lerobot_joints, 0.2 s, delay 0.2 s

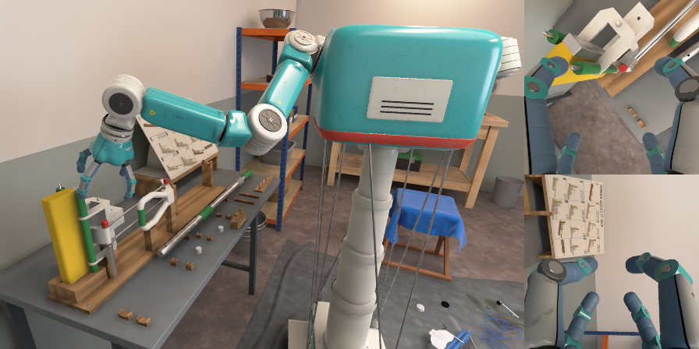R joints 73 34 -93 120 118 21 -3, 308 124 433, 3 100 -3, 71 0 70, 42, tips 0 -28 123, 28 0 123, 0 28 123, -28 0 123. L joints -52 16 105 78 59 -89 61, -336 692 303, 11 40 -91, 98 -18 4, 107, tips 0 61 124, 61 0 124, 0 -60 124, -60 0 124. Torso joints 622. Base. Camera -920 295 584, 93 7 -37, 9 -99 4
{"right_j1.pos": 73.4, "right_j2.pos": 33.6, "right_j3.pos": -92.7, "right_j4.pos": 119.7, "right_j5.pos": 118.2, "right_j6.pos": 20.7, "right_j7.pos": -2.7, "right_grip.pos": 33, "right_thumb_x.pos": 0.0, "right_thumb_y.pos": -27.7, "right_thumb_z.pos": 123.4, "right_index_x.pos": 27.6, "right_index_y.pos": 0.0, "right_index_z.pos": 123.4, "right_middle_x.pos": 0.0, "right_middle_y.pos": 27.6, "right_middle_z.pos": 122.6, "right_ring_x.pos": -28.1, "right_ring_y.pos": 0.0, "right_ring_z.pos": 123.2, "left_j1.pos": -52.5, "left_j2.pos": 15.8, "left_j3.pos": 105.0, "left_j4.pos": 77.8, "left_j5.pos": 59.1, "left_j6.pos": -89.4, "left_j7.pos": 61.5, "left_grip.pos": 85, "left_thumb_x.pos": 0.0, "left_thumb_y.pos": 60.5, "left_thumb_z.pos": 123.7, "left_index_x.pos": 60.9, "left_index_y.pos": 0.0, "left_index_z.pos": 123.6, "left_middle_x.pos": 0.0, "left_middle_y.pos": -60.2, "left_middle_z.pos": 123.6, "left_ring_x.pos": -60.4, "left_ring_y.pos": 0.0, "left_ring_z.pos": 123.6, "t1.pos": 622.3, "forward.pos": 0.0, "left.pos": 0.0, "turn_left.pos": 0.0}

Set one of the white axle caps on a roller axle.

{"right_j1.pos": 73.3, "right_j2.pos": 33.6, "right_j3.pos": -92.7, "right_j4.pos": 119.6, "right_j5.pos": 118.0, "right_j6.pos": 20.6, "right_j7.pos": -2.6, "right_grip.pos": 33, "right_thumb_x.pos": 0.0, "right_thumb_y.pos": -27.5, "right_thumb_z.pos": 122.7, "right_index_x.pos": 27.4, "right_index_y.pos": 0.0, "right_index_z.pos": 123.4, "right_middle_x.pos": 0.0, "right_middle_y.pos": 27.4, "right_middle_z.pos": 122.6, "right_ring_x.pos": -28.3, "right_ring_y.pos": 0.0, "right_ring_z.pos": 123.3, "left_j1.pos": -46.3, "left_j2.pos": 0.8, "left_j3.pos": 106.2, "left_j4.pos": 85.0, "left_j5.pos": 61.7, "left_j6.pos": -89.0, "left_j7.pos": 55.4, "left_grip.pos": 65, "left_thumb_x.pos": 0.0, "left_thumb_y.pos": 50.4, "left_thumb_z.pos": 123.1, "left_index_x.pos": 42.5, "left_index_y.pos": 0.0, "left_index_z.pos": 123.0, "left_middle_x.pos": 0.0, "left_middle_y.pos": -42.2, "left_middle_z.pos": 123.0, "left_ring_x.pos": -42.6, "left_ring_y.pos": 0.0, "left_ring_z.pos": 123.0, "t1.pos": 623.0, "forward.pos": 0.0, "left.pos": -0.1, "turn_left.pos": 0.0}
